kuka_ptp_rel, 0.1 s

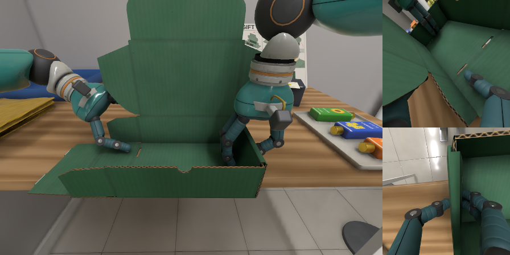R joints 75 45 -70 97 77 -84 -22, 455 -116 27, 0 1 -100, 3 100 1, 19, tips 0 1 137, 12 37 150, -12 37 148. L joints 59 38 -41 52 116 -83 -46, 528 123 41, -18 -81 -56, -63 53 -57, 69, tips 0 43 144, 12 -43 146, -12 -43 145. Torso joints 481. Base. Head 0 30. Camera 198 0 241, 87 0 -50, 0 -100 0

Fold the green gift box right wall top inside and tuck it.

R: GRIP(4.3)
L: GRIP(82.2)
